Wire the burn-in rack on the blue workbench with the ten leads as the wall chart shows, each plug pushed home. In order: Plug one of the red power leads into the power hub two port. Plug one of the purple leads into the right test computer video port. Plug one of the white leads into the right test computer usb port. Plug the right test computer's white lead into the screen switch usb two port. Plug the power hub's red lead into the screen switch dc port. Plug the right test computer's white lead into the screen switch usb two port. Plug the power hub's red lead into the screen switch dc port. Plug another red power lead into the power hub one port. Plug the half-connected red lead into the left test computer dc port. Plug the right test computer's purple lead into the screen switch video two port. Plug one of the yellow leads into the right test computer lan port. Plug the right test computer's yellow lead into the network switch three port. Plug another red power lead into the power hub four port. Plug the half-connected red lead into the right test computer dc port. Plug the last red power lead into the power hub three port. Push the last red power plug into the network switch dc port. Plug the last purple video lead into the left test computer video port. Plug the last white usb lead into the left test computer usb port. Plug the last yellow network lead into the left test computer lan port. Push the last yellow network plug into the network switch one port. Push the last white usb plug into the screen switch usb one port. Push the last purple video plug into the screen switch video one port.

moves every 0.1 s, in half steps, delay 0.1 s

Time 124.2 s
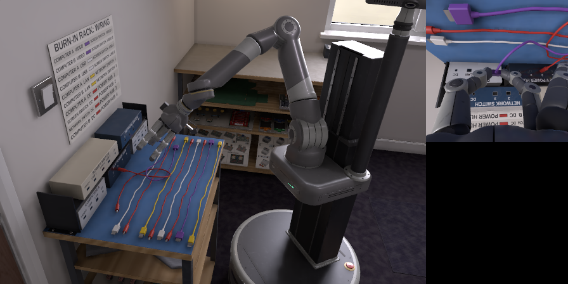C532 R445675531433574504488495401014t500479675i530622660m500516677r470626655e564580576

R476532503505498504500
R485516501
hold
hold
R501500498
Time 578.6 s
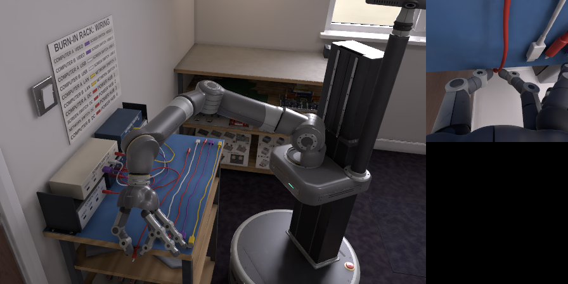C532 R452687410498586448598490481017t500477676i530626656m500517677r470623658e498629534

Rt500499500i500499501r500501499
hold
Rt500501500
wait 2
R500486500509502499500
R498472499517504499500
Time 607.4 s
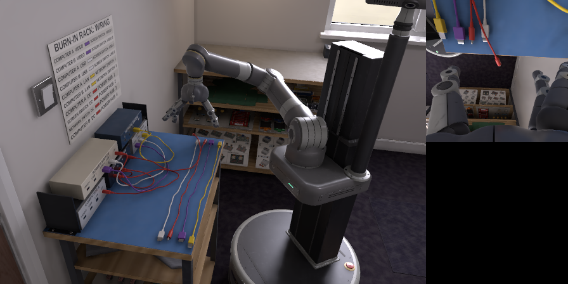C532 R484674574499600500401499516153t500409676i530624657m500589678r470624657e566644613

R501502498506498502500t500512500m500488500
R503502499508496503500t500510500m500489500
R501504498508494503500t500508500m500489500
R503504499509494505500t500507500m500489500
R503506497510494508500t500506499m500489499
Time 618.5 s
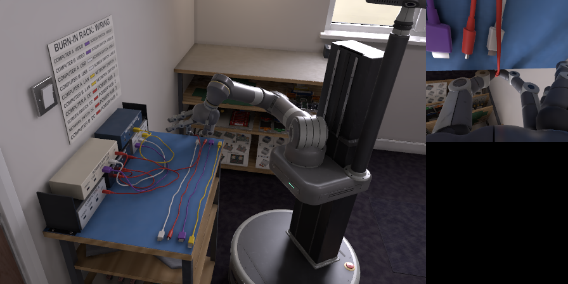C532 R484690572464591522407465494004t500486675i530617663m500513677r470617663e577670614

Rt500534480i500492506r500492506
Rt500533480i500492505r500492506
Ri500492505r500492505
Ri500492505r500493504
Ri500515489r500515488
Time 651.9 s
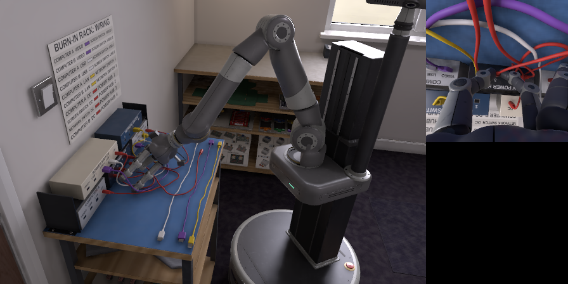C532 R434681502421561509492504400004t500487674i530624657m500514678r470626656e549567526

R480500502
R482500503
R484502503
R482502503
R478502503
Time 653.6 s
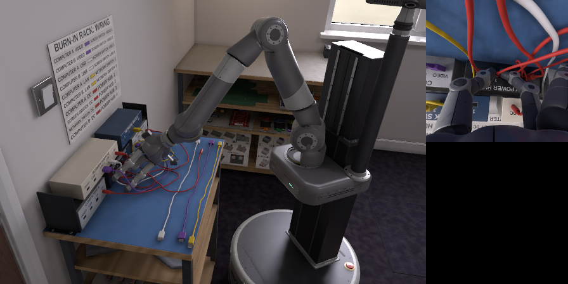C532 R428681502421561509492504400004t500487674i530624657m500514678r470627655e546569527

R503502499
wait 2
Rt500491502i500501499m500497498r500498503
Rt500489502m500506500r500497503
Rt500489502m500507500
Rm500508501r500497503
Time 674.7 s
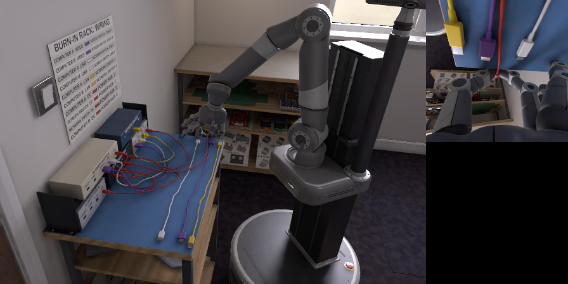C532 R498688568485594530401484499005t500485675i530608670m500513678r470608669e579558524

Ri500517488r500516489
Rt500516493i500520485r500519486
Ri500519484r500518486
Ri500510491
Ri500503497
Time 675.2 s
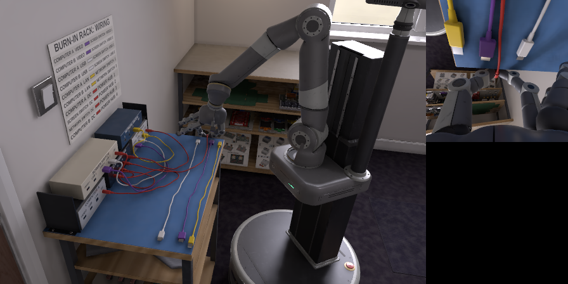C532 R498688568485594530401484500006t500484675i530627655m500513678r470627655e579558524

hold
Ri500498502
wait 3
R501478498503502499500
R499452496503502497500
R497432495503498497500
R492422493506494496500
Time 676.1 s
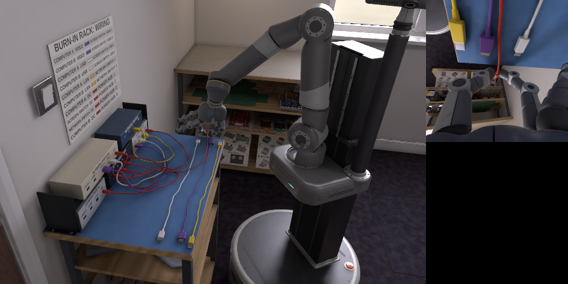C532 R498681567486594532401486500006t500484675i530626655m500513678r470627655e584558520

R477422486508482494500
R459428476511466497500
R446444474513452500500
R440458472514446503500
R440470472513444504500
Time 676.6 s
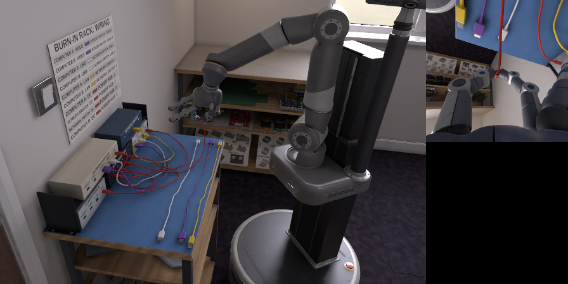C532 R488663562477591536406489469006t500484675i530626655m500513678r470627655e590558516

R440474472513444506500
R442478472511444510500
R443484475510446509500
R445490475507448511500
R445496475505450510500
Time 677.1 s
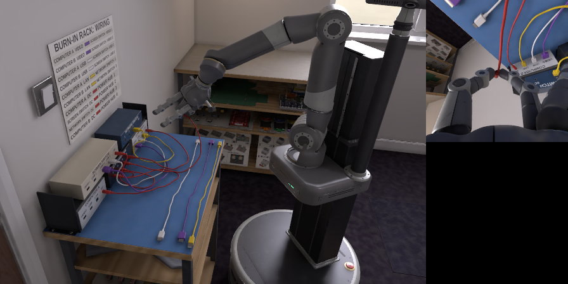C532 R471656554455585528435490424006t500484675i530626655m500513678r470627655e591558517

R452502480505454510500
R458504482503458511500
R461504483503462511500
R465504486501468509500
R466504487501470509500
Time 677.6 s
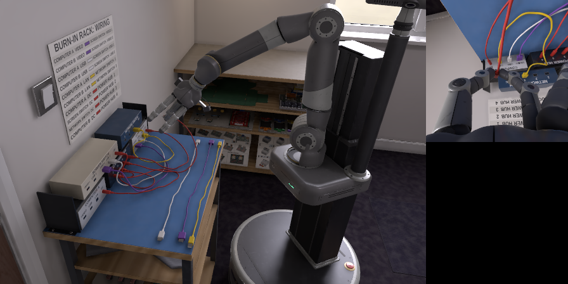C532 R458657548440579509472490405006t500484675i530626655m500513678r470627655e585558520

R463506490501472509500
R453516495503478509500
R448524499505486510500
R453524501505494510500
R470518503504498508500
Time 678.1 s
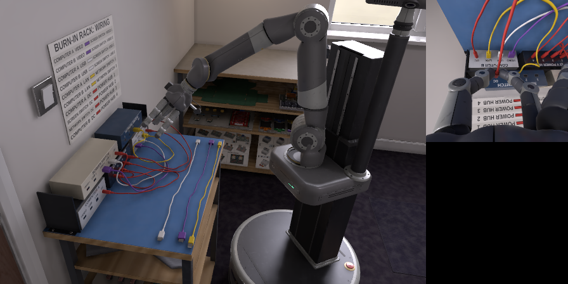C532 R446661547433574499492492401006t500484675i530626655m500513678r470627655e573559524

R487508502
R497500501
hold
hold
hold
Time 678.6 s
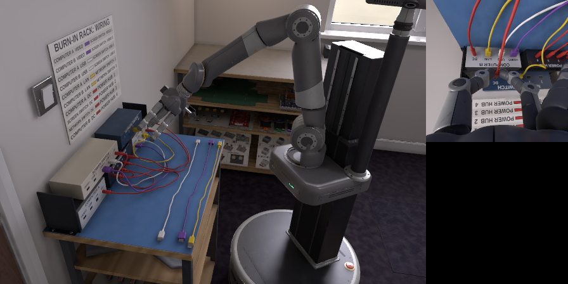C532 R443662547431573500492493401006t500484675i530626655m500513678r470627655e571560525

R490498499499502496500
R484498499499504491500
R480500502501504492500
R482500503
R482500503
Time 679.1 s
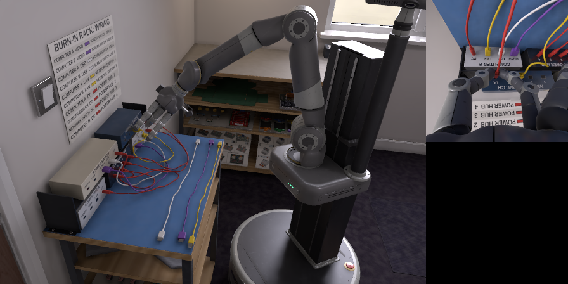C532 R440662547435576501490493401006t500484675i530626655m500513678r470627655e567560524

R484502503498502499500
R484500503
R480500504
R478502503
R475502504
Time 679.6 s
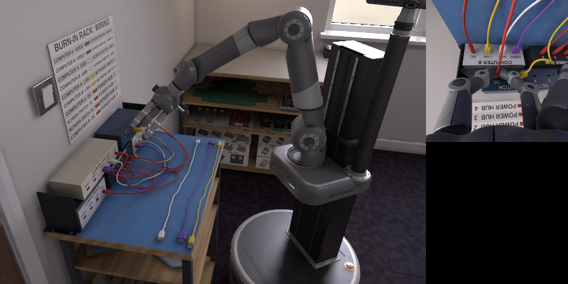C532 R437663548435576501489492401005t500484675i530626655m500513678r470627655e564561525

R480502502
hold
hold
R496500501
R504500499
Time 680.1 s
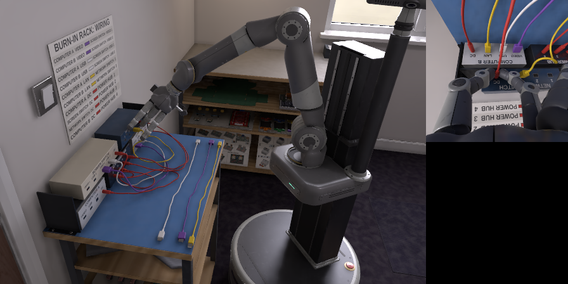C532 R436663548435576501489492401005t500485675i530626655m500513677r470627655e564561525

R504500499
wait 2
Rt500508497m500486495
Rt500501500m500499500
Rt500499500m500501500
Rt500497500m500502500
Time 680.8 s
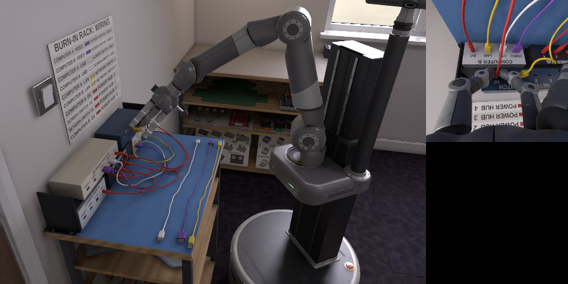C532 R436663548435576501489492401010t500482676i530626655m500515678r470627655e564561525

Rm500502499
hold
R500500500
Rm500502500
R506494500t500499500i500499501r500499501
R515480499
R529466495r500498501
R545460492t500499500i500499501r500499501
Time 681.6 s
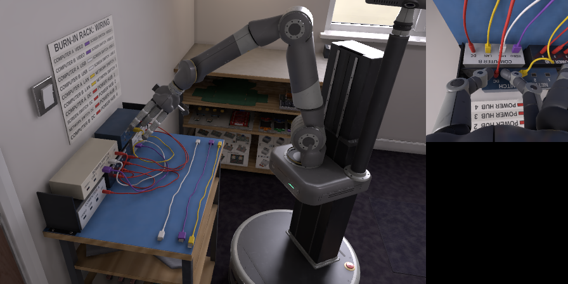C532 R439660548435576501489492401015t500480676i530626656m500518678r470626656e569560524

R558458490502500494500
R569458489503500486500
R565470488503502478500
R552486490504504470500
R536496493504506468500
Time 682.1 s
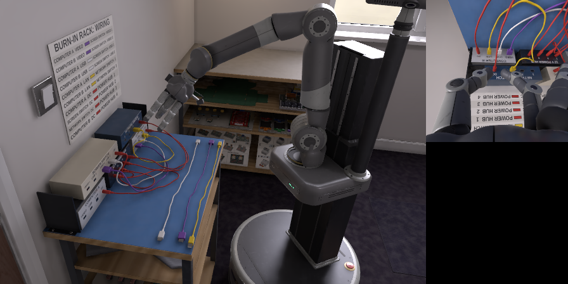C532 R457650544446584504487496401016t500479676i530625657m500518678r470625657e584558521

R524498497504506474500
R515500499501504484500
R504500499501502492500
hold
hold
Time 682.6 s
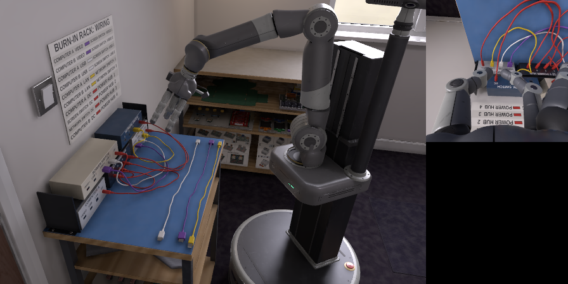C532 R460650544458590507484500401016t500479676i530625657m500518678r470625657e582558521

hold
Rt500496502m500504502
Rt500479507m500521506
Rt500459507m500547506
Rt500442501m500561500
Rt500447495m500551494
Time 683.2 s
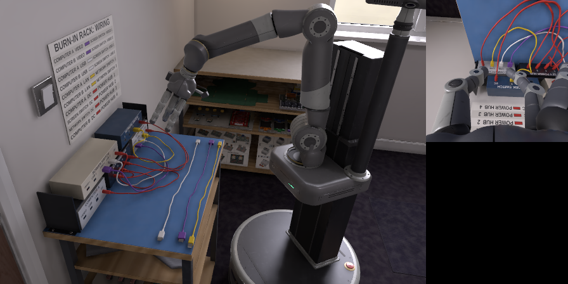C532 R460650544458590507484500401074t500454683i530625657m500550685r470625657e582558521

Rt500465493
Rt500481494
hold
hold
R506502500499506497500t500506499m500492500
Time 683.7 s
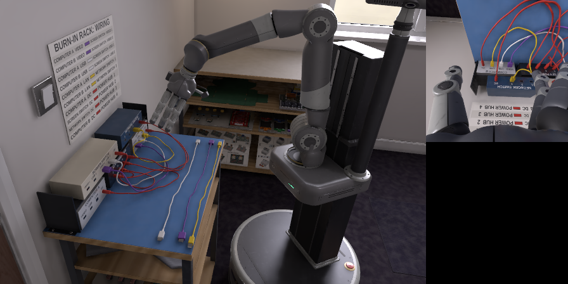C532 R460650544458590507484500401153t500409677i530625657m500590678r470625657e582558521

R512506502499512497500t500511499m500488500
R516506501497518495500t500510499m500489499
R518506502496522494500t500509499m500490499
R522508503496526492500t500507500m500489500
R526512504496530492500t500507500m500488500
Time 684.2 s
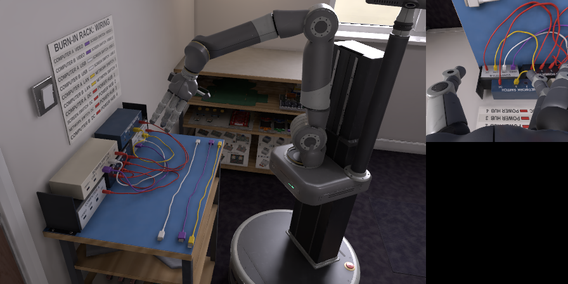C532 R465652544463592511469498405129t500422676i530625657m500574678r470625657e583558521

R528512505494532492500t500507500m500488500
R530512506494534492500t500507500m500488500
R530512506494534492500t500507499m500488500
R530512504492532493500t500508499m500488500
R530514506492532493500t500508499m500488498
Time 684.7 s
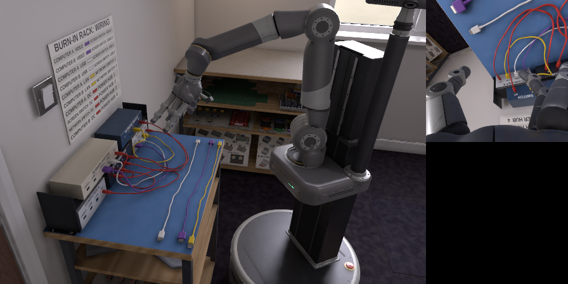C532 R473655546474595515440497420100t500432676i530625657m500555678r470625657e584558520

R529514508492534493500t500509500m500488493
R530514506491534495500t500510500m500488487
R530514506491534495500t500510500m500488484
R532516506491534495500t500510500m500489489
R530518506491532497500t500510497m500490495
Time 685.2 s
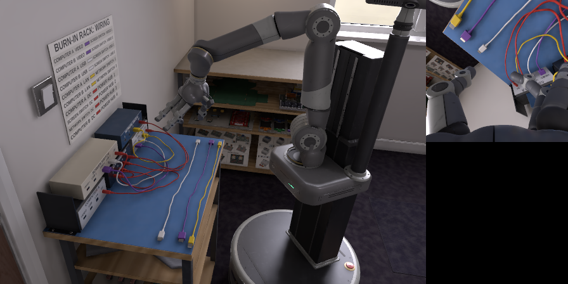C532 R482660548484598514416494447064t500446676i530625657m500533661r470625657e584558521

R532516506491532497500t500512490m500490499
R532516506491534497500t500512486m500488500
R530518506490534499500t500513485m500494500
R530518506490532499500t500511490m500495500
R532518506490532499500t500508496m500496500
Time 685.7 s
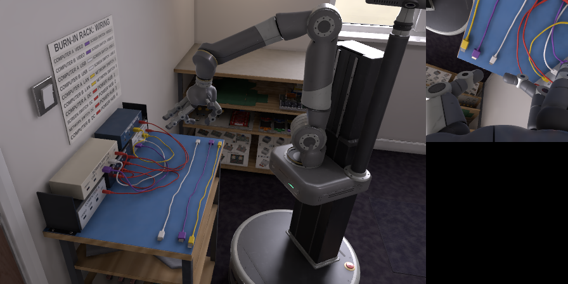C532 R490664549489599509404492474034t500464660i530625657m500521660r470625657e587558521

R531518508489534501500t500506499m500497500
R532518506489534501500t500505501
R530520506491532501500t500507501
R525526506493526502500t500506500
R522530505493520502500t500506500
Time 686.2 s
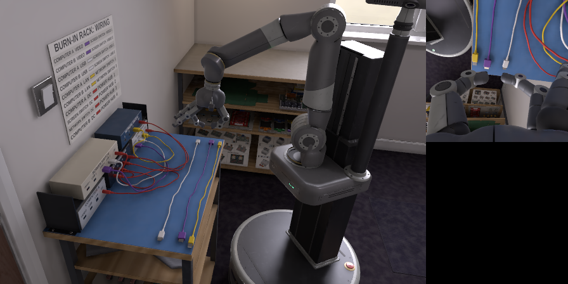C532 R499670551490599503401490506021t500474658i530625657m500518660r470625657e590558521

R512530502496512501500t500505500
R504530499t500501499m500498499
R500524500t500503498i500497502m500493497r500497502
R500516500t500501499i500499500m500498499r500499500
R500508500t500504499i500497503m500495498r500498502
